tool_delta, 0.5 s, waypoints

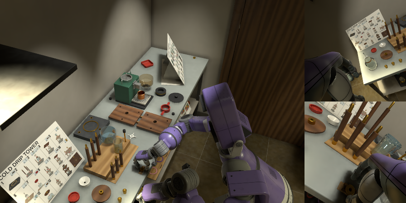R -49 1281 961, 0 100 0, -91 0 41, 36, tips 15 21 125, 24 72 125, 6 72 126, -10 40 66. L 10 929 534, 0 100 0, 98 0 -20, 43, tips 15 -18 124, 24 -75 126, 6 -76 125, -10 -40 66. Base. Camera 1313, 0 64 77, 100 -1 0

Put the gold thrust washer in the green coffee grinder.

R501500516500500500470t500510500i500491500m500488500r500500500 L500500500500500500499t500499500i500501500r500500500
